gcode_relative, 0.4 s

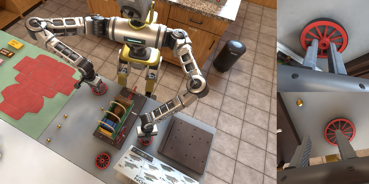R 320 -199 133, 0 0 -100, -24 -97 0, 46. L 517 171 8, 19 7 -98, -35 94 0, 20. Base. Camera 721 146 953, -47 -9 -88, -22 97 2

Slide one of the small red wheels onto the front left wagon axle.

T2 G91 G1 X-7.8 Y2.3 Z14.1 A-1.8 B6.0 C3.8 S10.8
